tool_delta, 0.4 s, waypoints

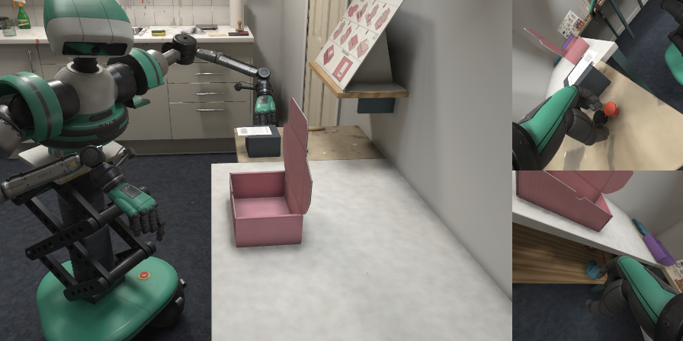R -257 605 897, 8 100 -4, 91 -9 -41, 32, tips 15 15 125, 15 79 125, 7 44 74, -10 40 66, -21 39 59. L 30 595 1561, 11 98 -14, 10 13 99, 43, tips 15 -18 125, 23 -76 126, 6 -76 125, -10 -40 66, -21 -39 60. Base. Camera 1415, 0 43 90, 100 -1 0

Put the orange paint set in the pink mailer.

R500500500500500500501t500500500i500500500m500500500r500500500l500500500 L500500500500500501485t500493500i500510500m500508500r500500499l500499500 B500500500
